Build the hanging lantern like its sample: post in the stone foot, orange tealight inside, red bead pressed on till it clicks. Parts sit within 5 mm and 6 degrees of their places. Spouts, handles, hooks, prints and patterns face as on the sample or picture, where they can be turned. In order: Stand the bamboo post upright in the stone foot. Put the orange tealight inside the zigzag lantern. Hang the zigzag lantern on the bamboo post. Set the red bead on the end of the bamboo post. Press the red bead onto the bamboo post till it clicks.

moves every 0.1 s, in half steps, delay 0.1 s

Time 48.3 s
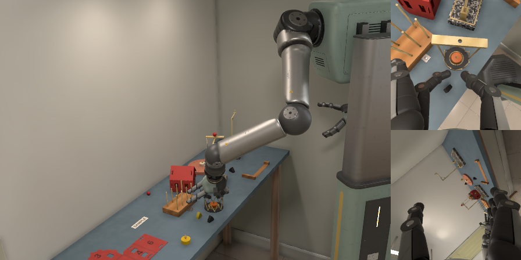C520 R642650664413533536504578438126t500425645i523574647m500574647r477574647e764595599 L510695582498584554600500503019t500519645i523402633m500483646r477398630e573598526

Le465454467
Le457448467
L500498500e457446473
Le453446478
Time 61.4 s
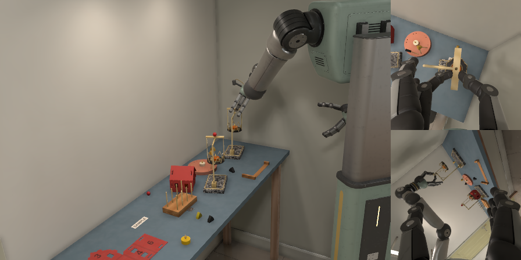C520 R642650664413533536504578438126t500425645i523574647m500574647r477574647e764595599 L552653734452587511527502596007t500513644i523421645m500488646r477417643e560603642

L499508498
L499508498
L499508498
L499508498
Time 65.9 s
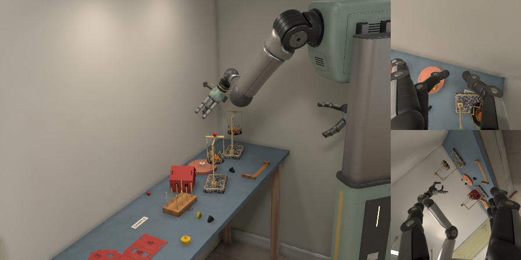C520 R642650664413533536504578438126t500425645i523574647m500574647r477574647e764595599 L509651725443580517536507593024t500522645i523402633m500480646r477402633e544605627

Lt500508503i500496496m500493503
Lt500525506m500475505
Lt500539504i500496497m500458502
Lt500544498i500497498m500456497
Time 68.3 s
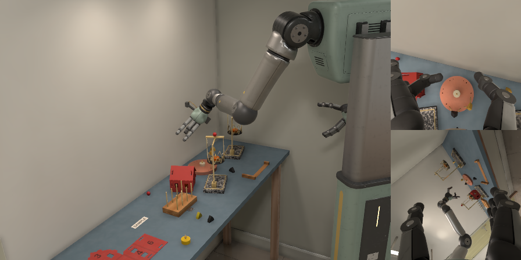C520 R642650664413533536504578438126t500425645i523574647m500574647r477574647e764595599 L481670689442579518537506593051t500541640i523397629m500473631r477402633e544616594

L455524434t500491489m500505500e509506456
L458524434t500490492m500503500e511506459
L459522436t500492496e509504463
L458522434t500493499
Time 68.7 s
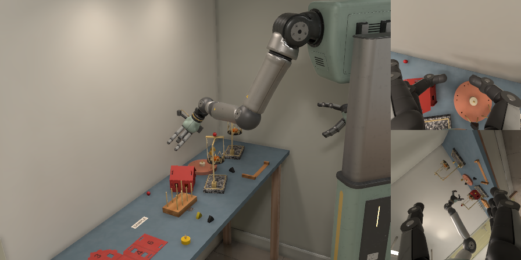C520 R642650664413533536504578438126t500425645i523574647m500574647r477574647e764595599 L473675677442579518537506593036t500531629i523397629m500477631r477402633e546617585

L458520434t500494501
L458520434500500503500t500496501
L457520433
L458520434
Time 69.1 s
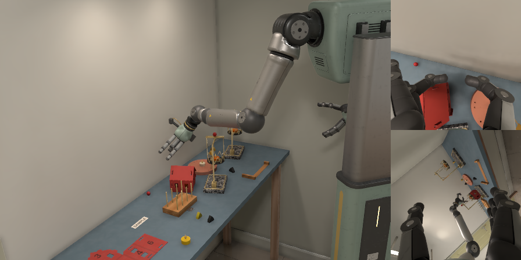C520 R642650664413533536504578438126t500425645i523574647m500574647r477574647e764595599 L463680663441579518537507593029t500525629i523397629m500478631r477402633e548617579

L459518436e497494472
L458520431
L457518433
L458520434
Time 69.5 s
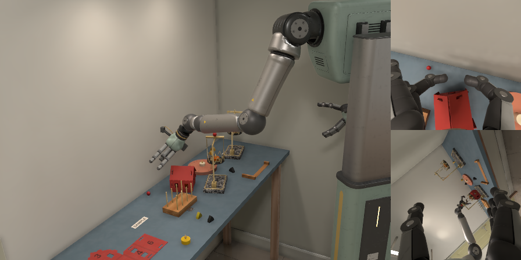C520 R642650664413533536504578438126t500425645i523574647m500574647r477574647e764595599 L454684649441579518537507593029t500524629i523397629m500478631r477402633e548616573

L459520436498500501500
L460524437
L460528440e480488490
L464528449e478488497
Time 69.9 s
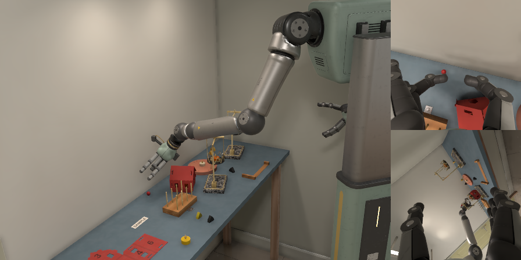C520 R642650664413533536504578438126t500425645i523574647m500574647r477574647e764595599 L443691634441579517537507593029t500524629i523397629m500478631r477402633e545614571

L470528460498500501500e479490506
L480530477
L487530492
L494524499
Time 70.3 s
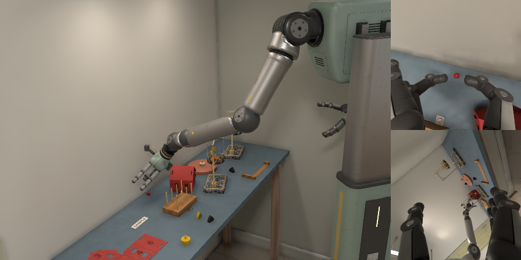C520 R642650664413533536504578438126t500425645i523574647m500574647r477574647e764595599 L438698628440578517537508593029t500524629i523397629m500478631r477402633e541613574

L497514500
L500506500
hold
hold
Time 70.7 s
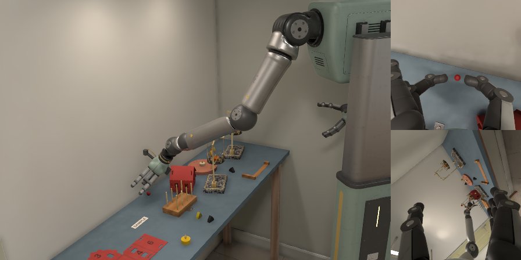C520 R642650664413533536504578438126t500425645i523574647m500574647r477574647e764595599 L437700628440578517537508593029t500524629i523397629m500478631r477402633e540612576

hold
R502504499 L502502499
R502518499e500518500 L502516499e499518498
R502534499e500536500 L502532499e500536497
R502542499e500544500 L502542499e499544498
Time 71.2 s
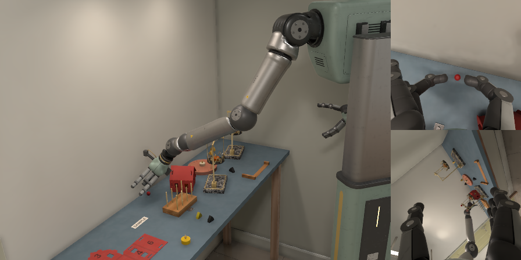C520 R642653664413533536504578438126t500425645i523574647m500574647r477574647e764599599 L438703628440578517537508593029t500524629i523397629m500478631r477402633e540616576

R502542499e500542500 L500540500e500542500
R502534499e503538500 L500532500e500540497
R502518499 L502518499e502524496
hold
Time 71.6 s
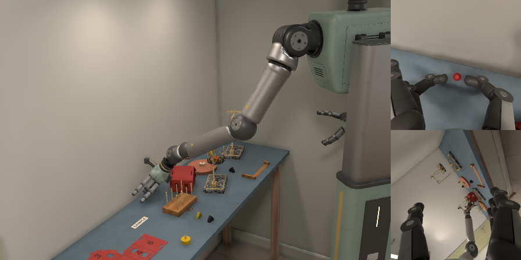C520 R642661664413533536504578438126t500425645i523574647m500574647r477574647e764606600 L437711628440578517537508593029t500524629i523397629m500478631r477402633e540624576

hold
hold
L502498499
hold
L500502500
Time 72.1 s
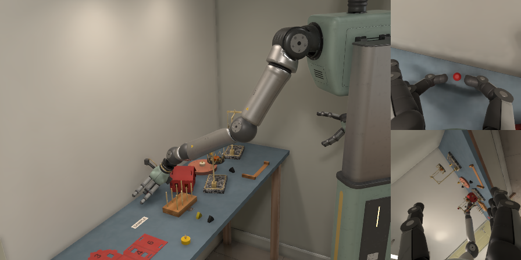C520 R642661664413533536504578438126t500425645i523574647m500574647r477574647e764606600 L437711628440578517537508593029t500524629i523397629m500478631r477402633e540624576

L498508501
L497512502
L497516502
L498516501
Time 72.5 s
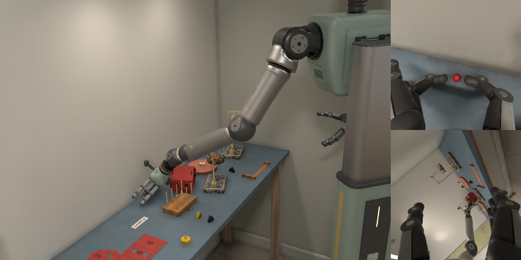C520 R642661664413533536504578438126t500425645i523574647m500574647r477574647e764606600 L437714629440578517537508593029t500524629i523397629m500478631r477402633e539623579

L497512500
L499506498r500498498
Lr500497498
hold
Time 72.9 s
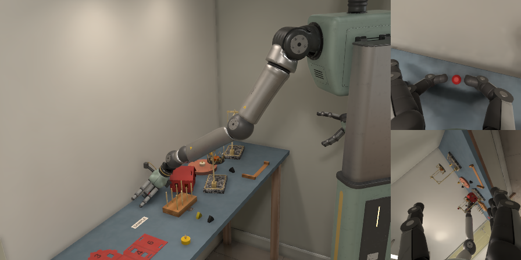C520 R642661664413533536504578438126t500425645i523574647m500574647r477574647e764606600 L436716629440578516537509593028t500524629i523397629m500478631r477401632e538623581

L502502499m500501500r500496496
Lt500496500m500504500r500498498
Lt500496500m500505500
Lt500496500m500505500
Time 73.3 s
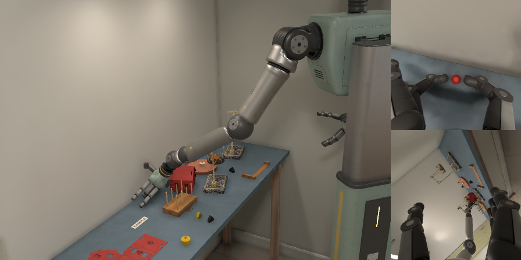C520 R642661664413533536504578438126t500425645i523574647m500574647r477574647e764606600 L436716629440578517537508593023t500522629i523397629m500481631r477397629e538623581

Lt500496500m500505500
Lm500505500
Lt500497500m500505500
Lt500497500m500505500
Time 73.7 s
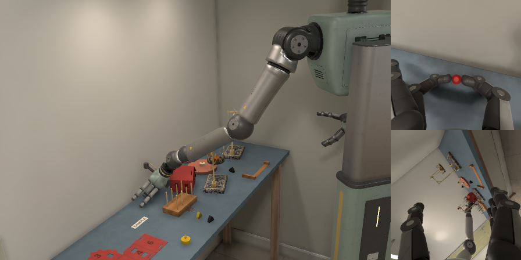C520 R642661664413533536504578438126t500425645i523574647m500574647r477574647e764606600 L436716629440578517537508593014t500518629i523397629m500486631r477397629e538623581

Lt500500499m500502499
Lt500498498i500503503m500505496r500503503
Lt500496497i500506505m500509494r500506505
Lt500495497i500506505
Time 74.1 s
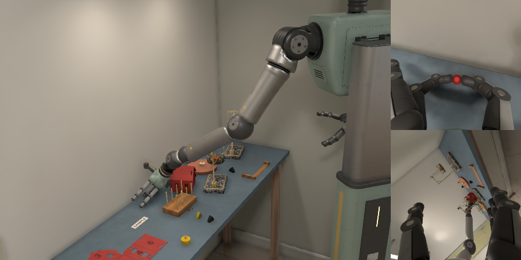C520 R642661664413533536504578438126t500425645i523574647m500574647r477574647e764606600 L436716629440578517537509593012t500518628i523401632m500488630r477398630e538623581

Lt500494498i500506505m500509496r500506505
Li500506505m500509496r500506505
Li500507505r500506505
L501494502i500507505
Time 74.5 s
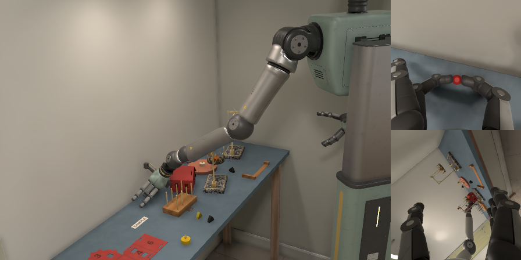C520 R642661664413533536504578438126t500425645i523574647m500574647r477574647e764606600 L436716629440578516537509593011t500517628i523409638m500488630r477400631e538623581

L501486502
L500480500t500494497i500504503r500506505
L500478497r500506505
L502484499t500496498i500501501m500506497r500507505
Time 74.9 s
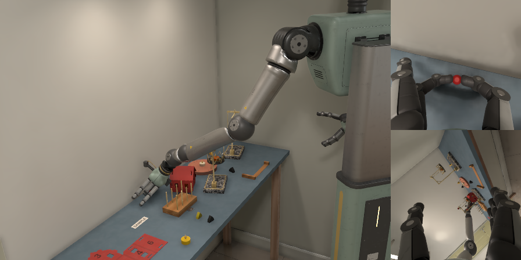C520 R642661664413533536504578438126t500425645i523574647m500574647r477574647e764606600 L436713629440578517537508593011t500517628i523412641m500488630r477405636e539623579

Lt500498499i500498499m500504499r500505503
Li500497498r500502501
Li500496497r500501501
Lm500505497r500503502
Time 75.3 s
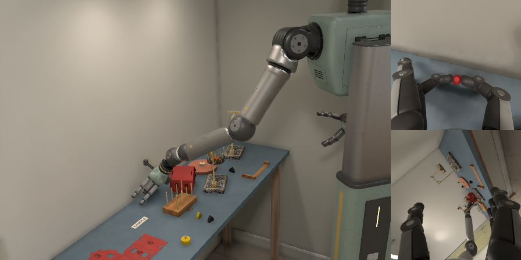C520 R642661664413533536504578438126t500425645i523574647m500574647r477574647e764606600 L436713629440578517537508593012t500518628i523410640m500488631r477410639e539624578

L504490502501500502500r500502501
L509478506i500501500r500499499
L518460514503498500500i500502501r500499499
L527442522504496502500i500503502r500501500e524508469
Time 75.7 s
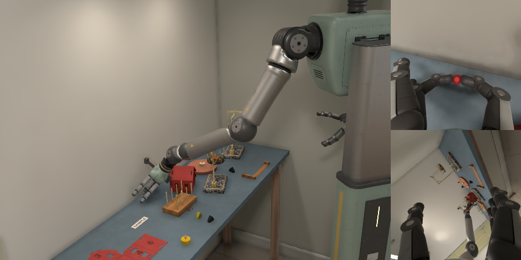C520 R642661664413533536504578438126t500425645i523574647m500574647r477574647e764606600 L439707631440578517536507593012t500518629i523411639m500488631r477412640e541625575

L537428529504496502500t500497499i500504502e529508463
L544414535505496504500r500503502e532508466
L548412537507498502500t500496498i500503502m500506497r500504502e533508470
L549414538505500504500i500505503m500507497r500505503e527508477
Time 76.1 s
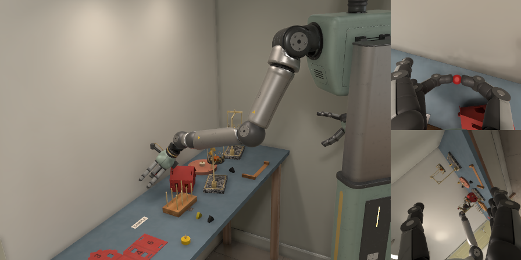C520 R642661664413533536504578438126t500425645i523574647m500574647r477574647e764606600 L448689639438576519534504594012t500518629i523415642m500488631r477416642e548626568

L554418542505504504500t500495498i500505503m500508496e523506480
L557422545502508503500t500494497m500509495r500505502e520504483
L561426547502510503500m500510495e514502485
L565430549504512505500r500503501
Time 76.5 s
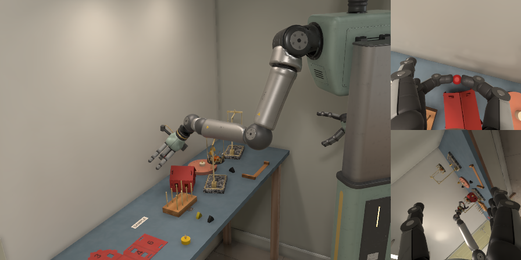C520 R642661664413533536504578438126t500425645i523574647m500574647r477574647e764606600 L459674647437574523538503592011t500517628i523419644m500488630r477421644e552627564

L569438551502516506500i500501500
L573444553501518504500r500501501
L575450556501520504500i500502500m500509495e493492490
L575456559499522506500t500496498i500503501m500506497
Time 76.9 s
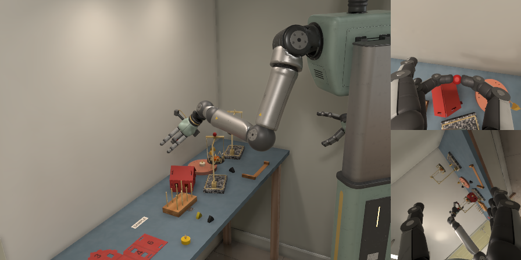C520 R642661664413533536504578438126t500425645i523574647m500574647r477574647e764606600 L476660661438571533551504586011t500517628i523421644m500488630r477422645e553627561

L576460560498524507500t500497499i500502501m500505498
L579464561499526506500i500498499m500504498r500498499
L578468564498526504500i500496498r500496498e478494511
L578470564496528505500i500495498r500495497e473496521
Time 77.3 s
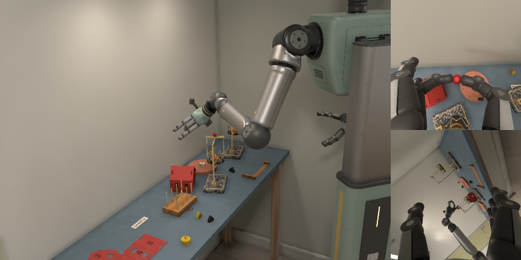C520 R642661664413533536504578438126t500425645i523574647m500574647r477574647e764606600 L491654673442569542564508576012t500518629i523420644m500488631r477421645e548624562

L577472565495528504500e482500529
L576474568497528502500e492508539
L575476569497530502500e501512544
L578478569495532504500e513520553
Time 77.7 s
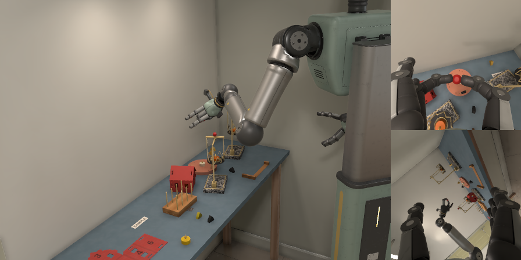C520 R642661664413533536504578438126t500425645i523574647m500574647r477574647e764606600 L508648688450569552579512560012t500518629i523417643m500488631r477417642e544625569

L576476570494530502500r500499500e529526561
L574478572496532501500i500499499e540530570
L573478573496532501500e552530576
L570478572494532499500m500506497e566530583
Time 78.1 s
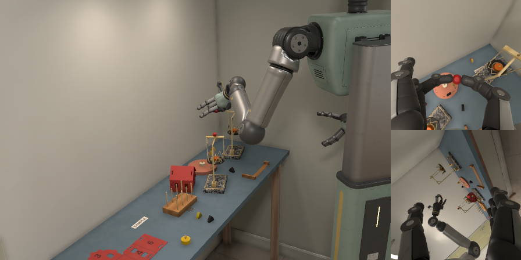C520 R642661664413533536504578438126t500425645i523574647m500574647r477574647e764606600 L524643704461570559590516540012t500518629i523416642m500488631r477416642e551630584

L571478577496534498500i500501500m500505497r500501500e576524593
L568480577496534498500i500501500e579516598
L562486576495534496500t500497499i500499500
L557492575495534496500i500499500r500499500
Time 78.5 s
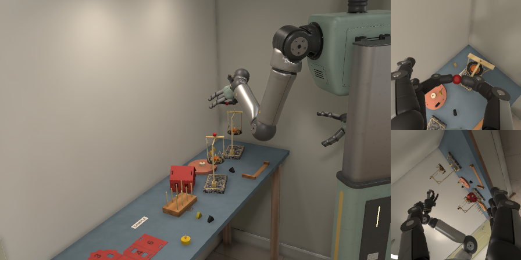C520 R642661664413533536504578438126t500425645i523574647m500574647r477574647e764606599 L540639724480574565598516512012t500518629i523416642m500488631r477417642e567634605

L549504568495534496500
L539516558495534494500
L527534539497528492500
L515548524498522494500
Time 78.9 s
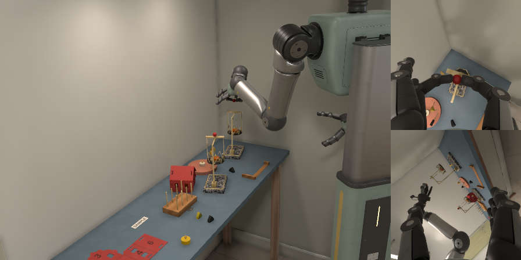C520 R642661664413533536504578438126t500425645i523574647m500574647r477574647e764606599 L548645735498576565599512489012t500518629i523416642m500488631r477416642e578630622

L502546509499514496500
L498534501
L499520498
hold
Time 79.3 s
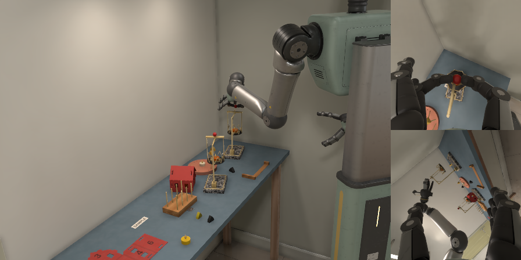C520 R642661664413533536504578438126t500425645i523574647m500574647r477574647e764606599 L548651737502576564598511485012t500518629i523416642m500488631r477416642e578630622

L499500496
hold
L499498498
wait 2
L498498497
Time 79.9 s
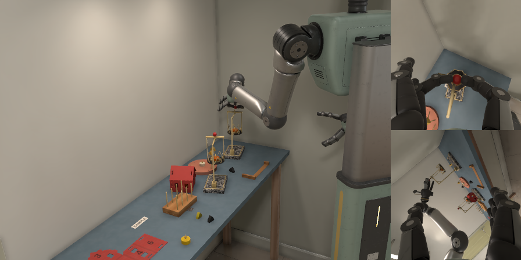C520 R642661664413533536504578438126t500425645i523574647m500574647r477574647e764606599 L548652736502576565598511485012t500518629i523416642m500488631r477416642e577630621

hold
L499498498
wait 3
L496500498
L496502498
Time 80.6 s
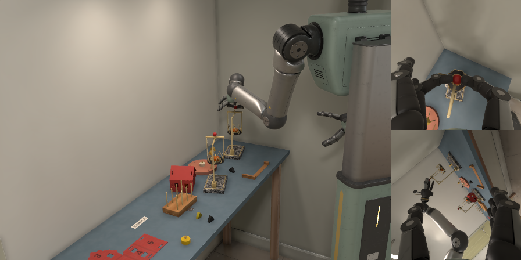C520 R642661664413533536504578438126t500425645i523574647m500574647r477574647e764606599 L548652736502576565598511485012t500518629i523416642m500488631r477416642e577630622

L496504498
L496506498e488500497
L496506498
L498506497
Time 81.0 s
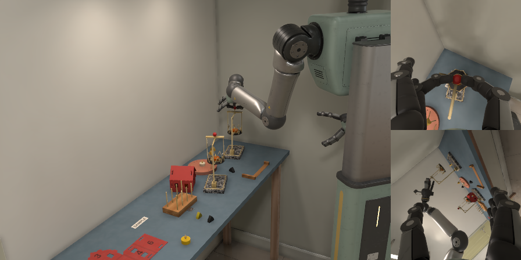C520 R642661664413533536504578438126t500425645i523574647m500574647r477574647e764606599 L547653737502576565598511485012t500518629i523416642m500488631r477416642e575630621

L499506498
L499504498
hold
hold
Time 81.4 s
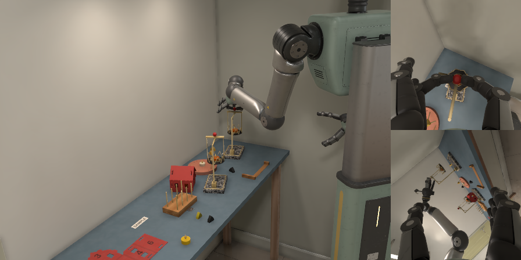C520 R642661664413533536504578438126t500425645i523574647m500574647r477574647e764606599 L547654737502576565598511485012t500518629i523416642m500488631r477416642e575630620

hold
hold
L500500497
hold
hold
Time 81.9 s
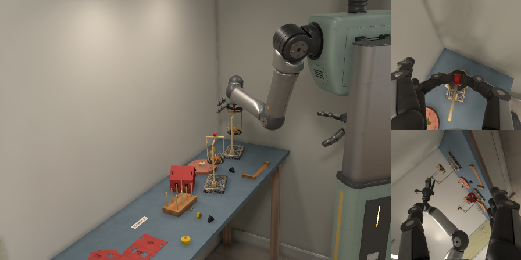C520 R642661664413533536504578438126t500425645i523574647m500574647r477574647e764606599 L547655737502576565598511485012t500518629i523416642m500488631r477416642e575631620

L500498497m500504498
Lt500499499m500502499
Lt500501500m500500501
Lm500499500
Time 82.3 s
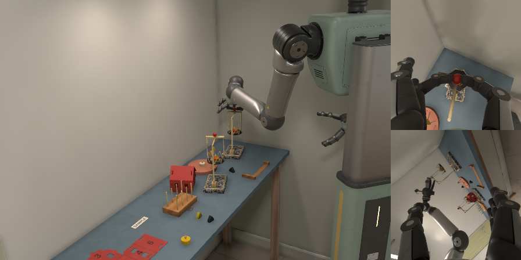C520 R642661664413533536504578438126t500425645i523574647m500574647r477574647e764606599 L547655737502576565598511485013t500518629i523416642m500487631r477416642e575631620

Lt500501500
Lt500501500m500499499
Lt500502500m500498499
Lt500506500i500497498m500493500r500497498
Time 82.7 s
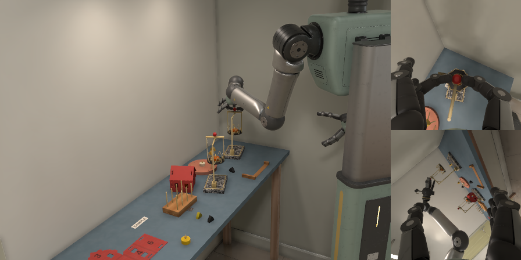C520 R642661664413533536504578438126t500425645i523574647m500574647r477574647e764606599 L547655736502576565598511485016t500520629i523416642m500486631r477416642e575631620

Lt500505500i500489493m500493500r500489493
Lt500503500i500487492r500487491
Lt500501500i500487491r500487491
Lt500499500i500492493r500491493
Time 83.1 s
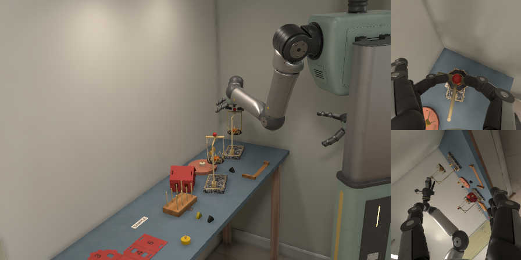C520 R642661664413533536504578438126t500425645i523574647m500574647r477574647e764606599 L547655736502576565598511485027t500524629i523403634m500479631r477404634e575631620

Li500495496r500494495
L500492497
L500484497i500497498r500497497
L499474498501500502500i500496497
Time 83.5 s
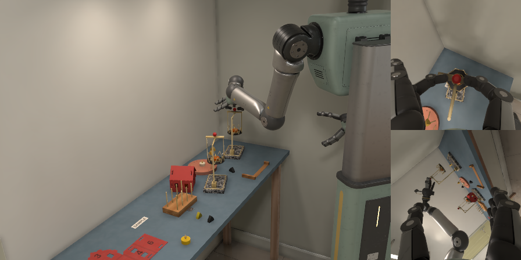C520 R642661664413533536504578438126t500425645i523574647m500574647r477574647e764606599 L547653736502576565598511485026t500523629i523400631m500479631r477400631e576630621

L499464498502500506500i500498498
L500462500505504514500
L500466500508508521500i500499499
L500470497509510526500i500497497
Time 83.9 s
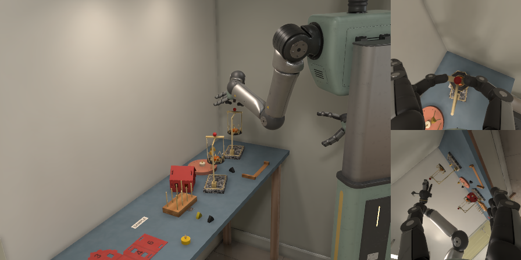C520 R642661664413533536504578438126t500425645i523574647m500574647r477574647e764606599 L547645737495573568596523482026t500523629i523400631m500479631r477400631e573631619

L501470494509510526500i500497497
L501476494509508518500
L500484497507506512500i500497497
L500492497
